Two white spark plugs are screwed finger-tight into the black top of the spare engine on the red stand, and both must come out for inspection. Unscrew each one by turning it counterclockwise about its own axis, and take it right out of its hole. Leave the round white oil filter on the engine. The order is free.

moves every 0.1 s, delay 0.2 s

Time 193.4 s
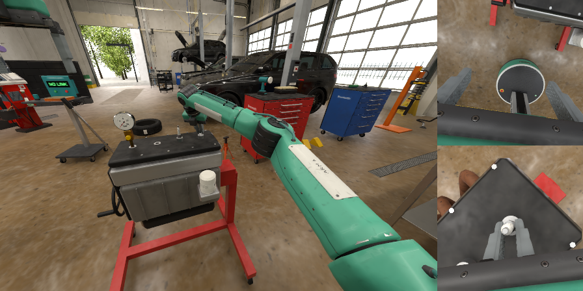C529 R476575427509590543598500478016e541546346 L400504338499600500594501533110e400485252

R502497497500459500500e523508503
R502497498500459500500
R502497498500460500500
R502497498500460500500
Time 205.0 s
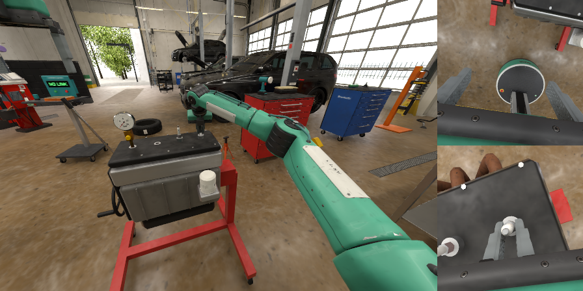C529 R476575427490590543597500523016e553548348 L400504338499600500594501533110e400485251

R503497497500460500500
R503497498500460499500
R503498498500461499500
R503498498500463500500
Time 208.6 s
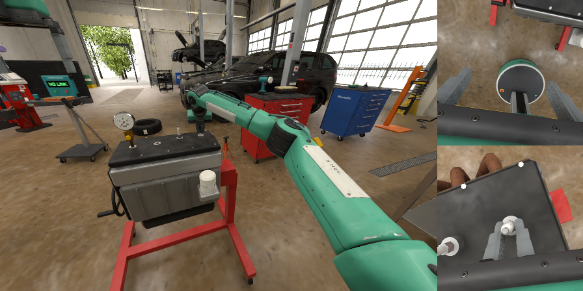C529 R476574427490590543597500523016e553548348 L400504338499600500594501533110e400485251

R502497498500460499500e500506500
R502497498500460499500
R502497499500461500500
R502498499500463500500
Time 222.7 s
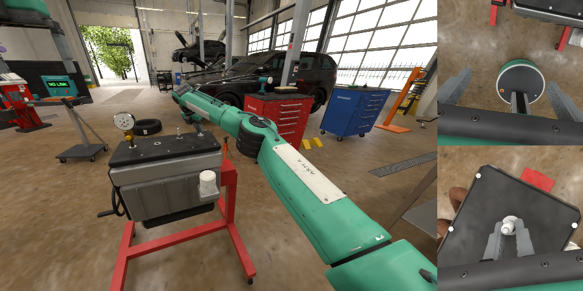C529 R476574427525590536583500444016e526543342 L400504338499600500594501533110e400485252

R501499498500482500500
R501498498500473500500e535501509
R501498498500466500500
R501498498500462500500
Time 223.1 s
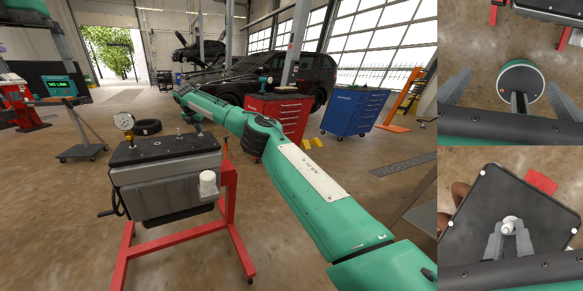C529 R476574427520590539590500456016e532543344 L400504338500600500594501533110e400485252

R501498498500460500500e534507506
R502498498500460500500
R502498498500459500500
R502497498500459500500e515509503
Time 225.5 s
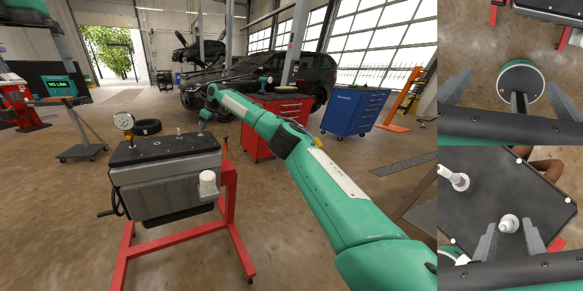C529 R476573427461590519544500590037e556551349 L400503338499600500594501533110e400485252

R498499498500555500500
R498499498500554500500
R499500499500553500500e453488493
R499500500500551500500
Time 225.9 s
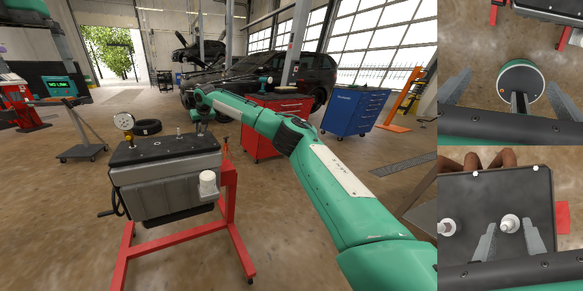C529 R476573427490590543597500523037e551545348 L400504338499600500594501533110e400486252

R500500500500544500500
R501501499500534500463
R502501499501521499500
R502500499501510499500
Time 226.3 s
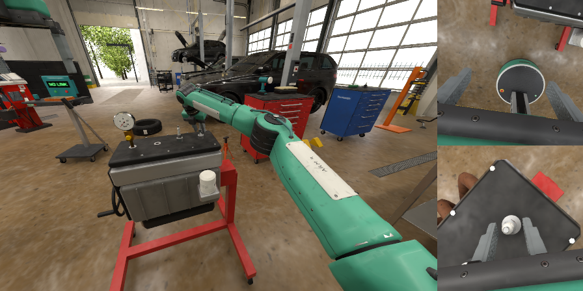C529 R476573427517590540592500461037e534542344 L400504338499600500594501533110e400485252

R501500499500502500500
R501499499500497500500
R501499498500489501500
R501498498500481501500
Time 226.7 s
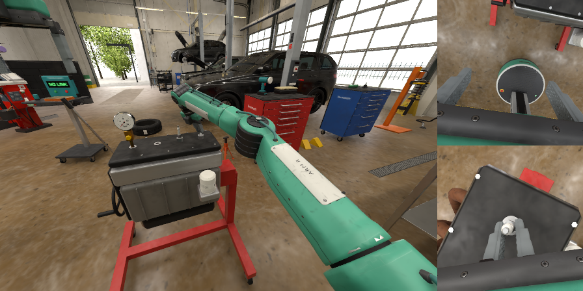C529 R476574427525590536582500443016e525543341 L400504338499600500594501533110e400485252

R501498498500473500500
R501497497500467500500e538501508
R501497497500462500500
R501496497500460500500
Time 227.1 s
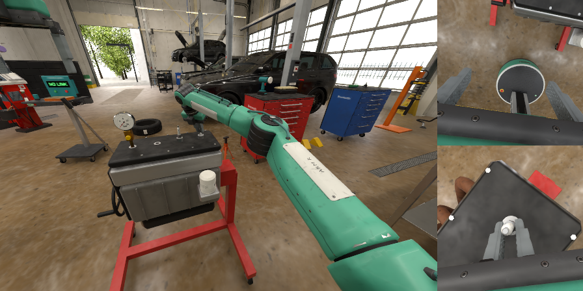C529 R476574427515590541594500466016e537543345 L400504338499600500594501533110e400485252

R501496497500460500500
R502496497500460500500e523508503
R502496498500459500500e516507502
R502495498500459500500
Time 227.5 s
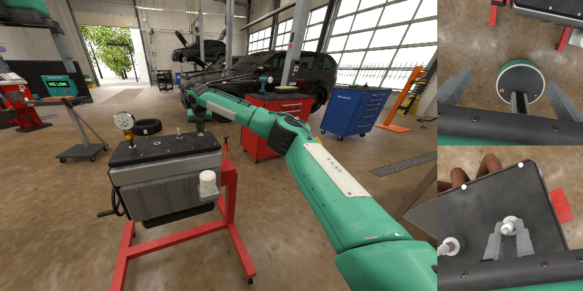C529 R476574427490590543597500522016e553546347 L400504338499600499594501533110e400485252

R502495498500460500500
R502495498501460500500
R502495498501461500500
R502495499501463500500
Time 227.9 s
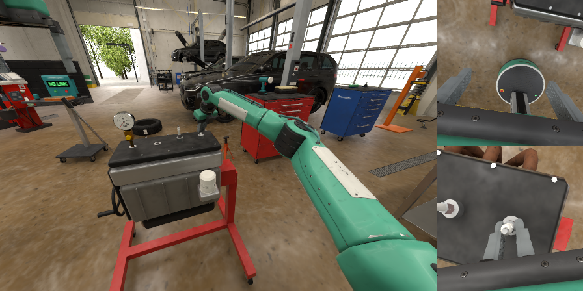C529 R476574427467590529568501573016e559549348 L400504338499600500594501533110e400485251

R502496499501470500500
R502496499501478500500
R502496499501486500500
R502496499501493500500
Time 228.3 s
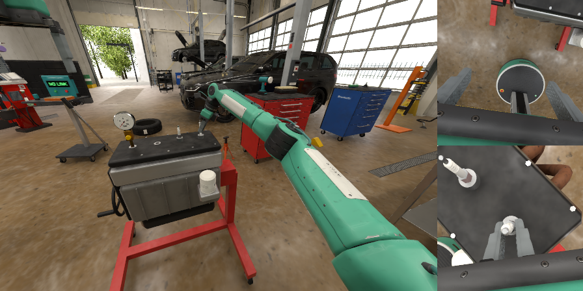C529 R476574427457590509521501598016e550551348 L400504338499600500594501533110e400485252

hold
hold
R502498499500503501521
R503499499500507501500
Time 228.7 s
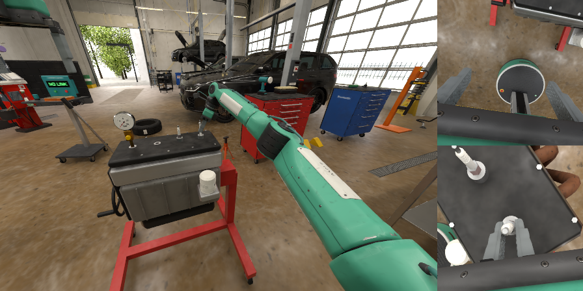C529 R476574427457590503508500600016e545549347 L400504338499600500594501533110e400485252

R503498499500516500500e518503501
R502499498500526499500
R502498497500538499500
R501497497500547500500e521495499
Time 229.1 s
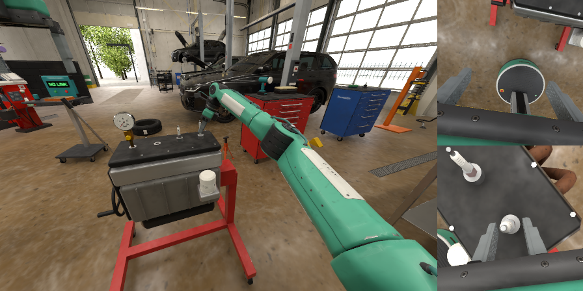C529 R476573427457590508519500598037e550550348 L400504338499600500594501533110e400485252

R500497497500552500500
R499498497500554500500
R497500498500555500500
R498500499500555500500e463486495
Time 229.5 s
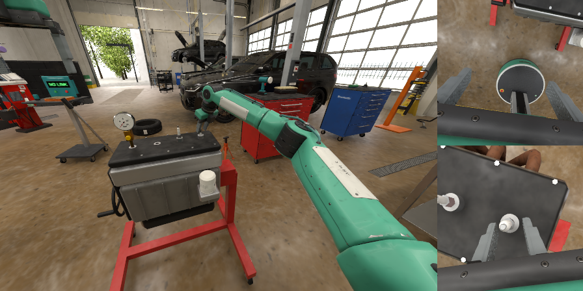C529 R476573427474590535581500559037e557547348 L400504338499600500594501533110e400486252

R499500499500554500500
R500499500500551500500
R500501500500543500500
R501501499500533500463
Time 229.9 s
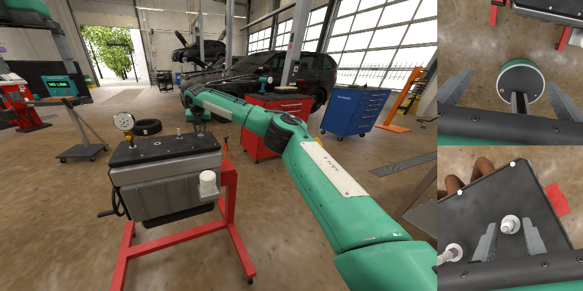C529 R476573427503590544600500493037e546543346 L400504338499600500594501533110e400486252

R502501499500521499500
R502500499500510499500
R501500499501502500500
R501500499501497500500
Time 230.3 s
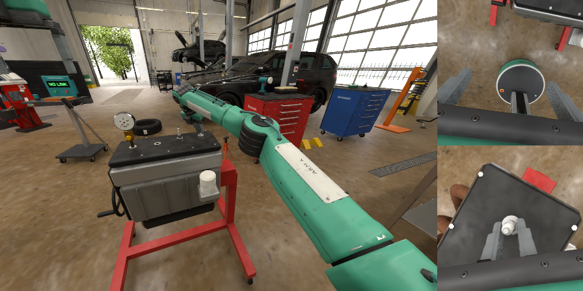C529 R476574427524590536584500446016e527543342 L400504338499600500594501533110e400486252

R501499498500489500500
R501499498500482500500
R501498498500473500500e535499508
R501497497500466500500
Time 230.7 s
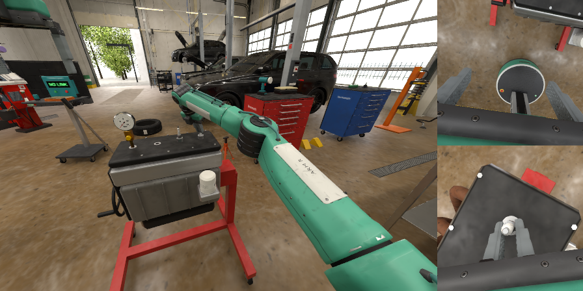C529 R476574427522590538586500449016e529543343 L400504338499600500594501533110e400486252

R501497497500462500500
R501497497500461500500
R501496497500460500500e529508504
R502496497500459500500e522507504
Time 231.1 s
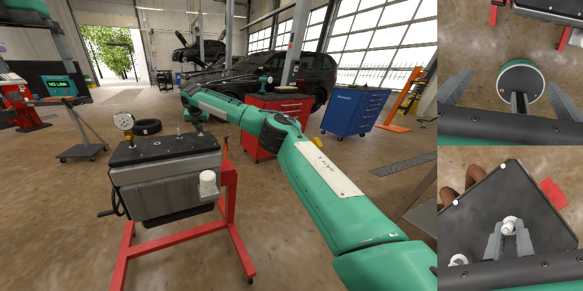C529 R476574427503590544600500493016e546543346 L400504338499600499594501533110e400485252

R502496497500459500500e516509503
R502496498500460500500e508510502
R502495498500460499500
R503495498500460499500
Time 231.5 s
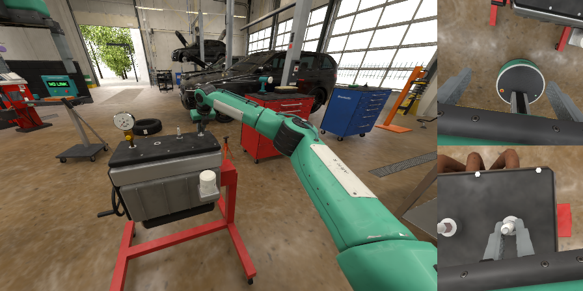C529 R476574427477590538586500551016e558547348 L400504338499600500594501533110e400485251

R502495498500461500500
R502496499500463500500
R502496499501470500500
R502497499501478501500
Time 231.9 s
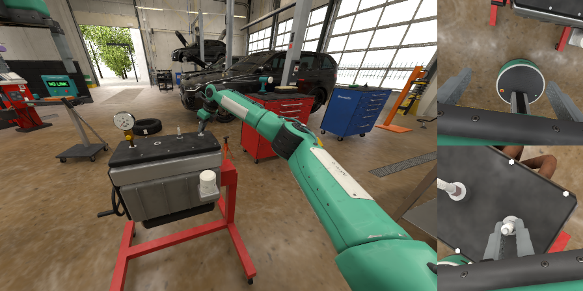C529 R476574427461590518544501590016e556550348 L400504338499600500594501533110e400485251

R502497499501487501500
R502497499501494500500
R502497499500498500500
hold
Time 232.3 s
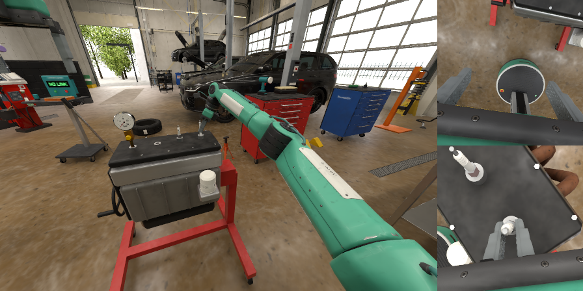C529 R476574427456590504510500599016e546550348 L400504338499600500594501533110e400485252

hold
R502498499500503500521
R503499499500506500500
R503499499500516500500
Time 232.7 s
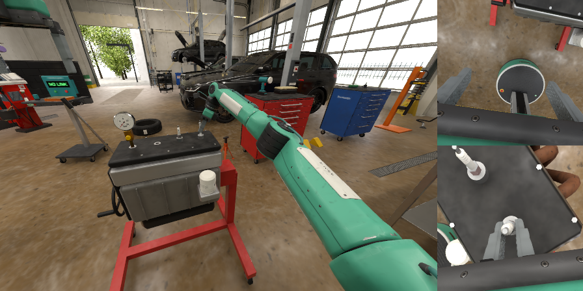C529 R475574427457590503508500600016e545549348 L400504338499600500594501533110e400485252

R502499498500527500500e528502502
R502497497500538500500
R502497496500547500500
R500498497500552500500
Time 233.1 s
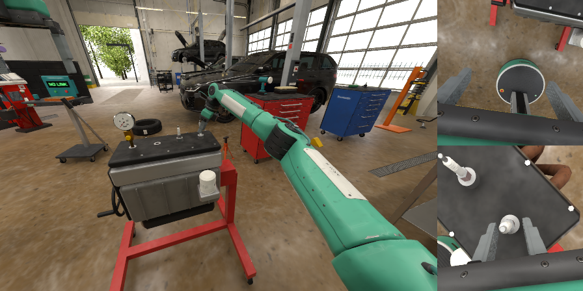C529 R476574427459590513530500595037e553550348 L400504338499600500594501533110e400486252

R498499498500554500500e490487497
R497499498500554500500
R499499498500554500500
R499499499500554500500
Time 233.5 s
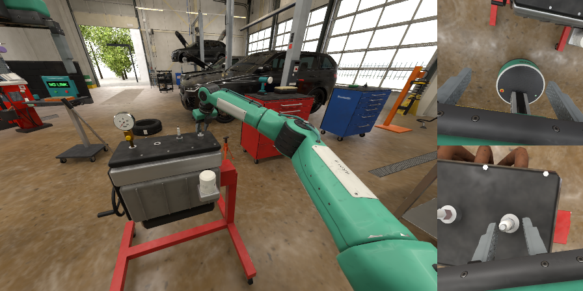C529 R476573427478590538586500550037e557546348 L400504338499600500594501533110e400486252

R500500500500552500500
R500501500500543500500e443497488
R501501500500533500463
R502500499500521499500
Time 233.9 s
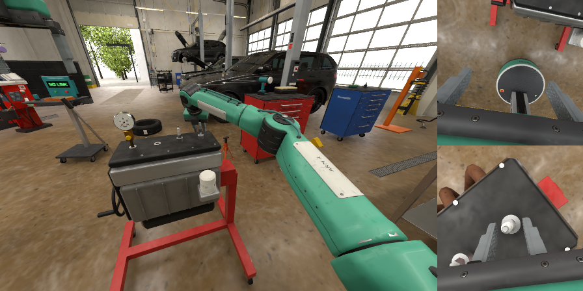C529 R476573427511590542597500475037e540543346 L400504338499600500594501533110e400486252

R502500498500510499500
R501500498501502500500
R501500498500495500500
R501499498500486500500
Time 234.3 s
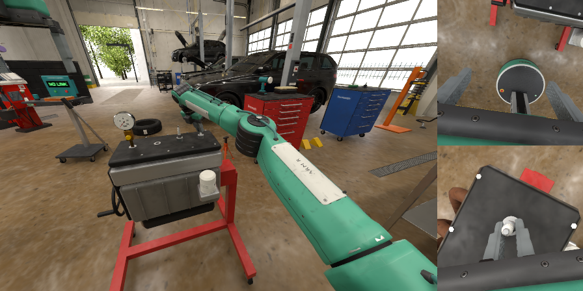C529 R476573428525590536583500444016e525542341 L400503338499600500594501533110e400485252

R500498497500477500500
R501498497500470500500
R501497497500465500500e539501508
R501497497499462500500
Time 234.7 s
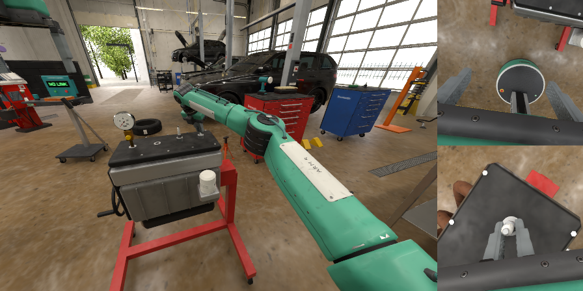C529 R476573427516590541594500465016e539542345 L400503338499600500594501533110e400485252

R501497497499462500500
R501496497500462500500
R502496497500461500500e521508503
R502496497500461500500e515506502
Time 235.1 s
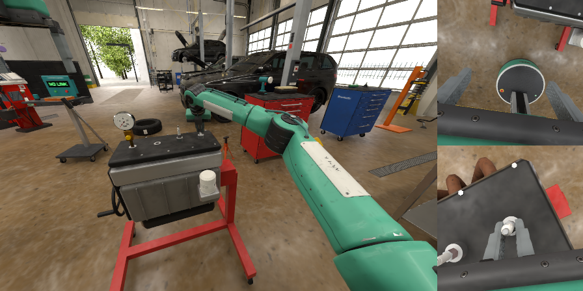C529 R476573427495590544599500511016e551544347 L400504338499600500594501533110e400485252

R502496497500463500500e507509502
R502496498500467500500e499509502
R502496498500473500500
R502496498501482500500
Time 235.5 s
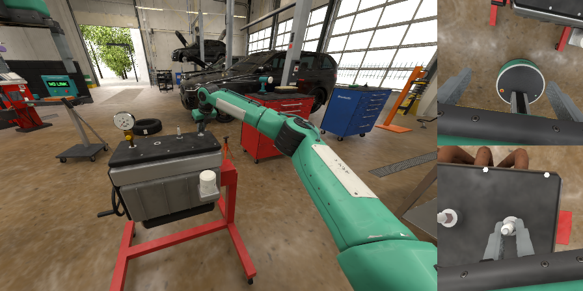C529 R476573427472590534578500562016e558547348 L400504338499600500594501533110e400485251

R502497499501491500500
R502497499500496500500
hold
hold
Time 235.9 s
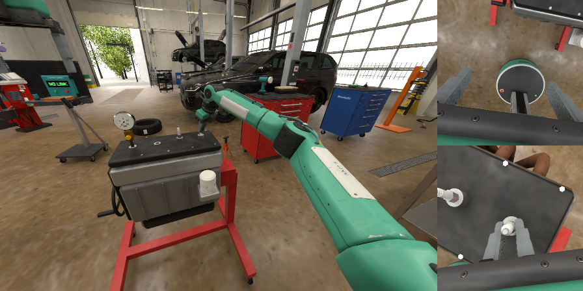C529 R476573427464590525558500582016e558549348 L400504338499600500594501533110e400485252

R503498498500504500521
R503498498500510500500
R502499498500522500500
R500499498500533499500
